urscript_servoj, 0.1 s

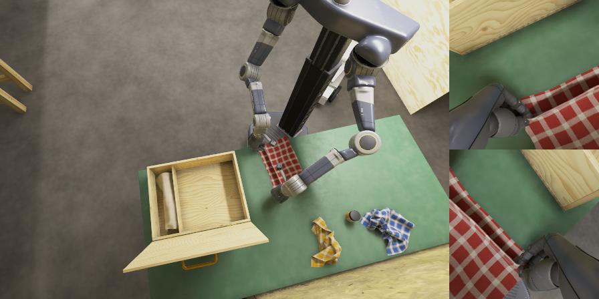R joints -11 40 -47 64 28 -88 67, 422 93 876, -54 21 -82, 81 -15 -57, 0, tips 17 48 121, 22 57 126, 4 53 124, -12 50 121, -28 54 109. L joints 42 71 -102 49 89 -66 -7, 519 320 878, -57 8 -82, -78 27 56, 0, tips 12 -49 123, 21 -53 126, 3 -54 126, -12 -47 121, -28 -52 109. Torso joints 697. Base. Camera 923 337 2060, -26 -29 -92, -73 68 0
servoj([-0.1901, 0.6910, -0.8271, 1.1180, 0.4893, -1.5297, 1.1613]) # right
rq_move(255) # right
set_thumb([0.017, 0.048, 0.121]) # right
set_index([0.022, 0.057, 0.126]) # right
set_middle([0.004, 0.053, 0.124]) # right
set_ring([-0.012, 0.050, 0.121]) # right
set_little([-0.028, 0.054, 0.109]) # right
servoj([0.7407, 1.2337, -1.7887, 0.8572, 1.5459, -1.1554, -0.1273]) # left
rq_move(255) # left
set_thumb([0.012, -0.049, 0.123]) # left
set_index([0.021, -0.053, 0.126]) # left
set_middle([0.003, -0.054, 0.126]) # left
set_ring([-0.012, -0.047, 0.121]) # left
set_little([-0.028, -0.052, 0.109]) # left
set_torso([0.697])
set_base([0.000, 0.000, 0.0000])

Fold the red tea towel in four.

rq_move(237) # right
set_thumb([0.015, 0.034, 0.125]) # right
set_index([0.021, 0.057, 0.125]) # right
set_middle([0.004, 0.058, 0.126]) # right
set_ring([-0.013, 0.057, 0.121]) # right
set_little([-0.028, 0.060, 0.109]) # right
servoj([0.7429, 1.2352, -1.7880, 0.8580, 1.5455, -1.1568, -0.1287]) # left
rq_move(238) # left
set_thumb([0.015, -0.035, 0.124]) # left
set_index([0.021, -0.058, 0.125]) # left
set_middle([0.004, -0.058, 0.125]) # left
set_ring([-0.012, -0.057, 0.122]) # left
set_little([-0.028, -0.058, 0.109]) # left
set_base([0.000, 0.000, -0.0001])
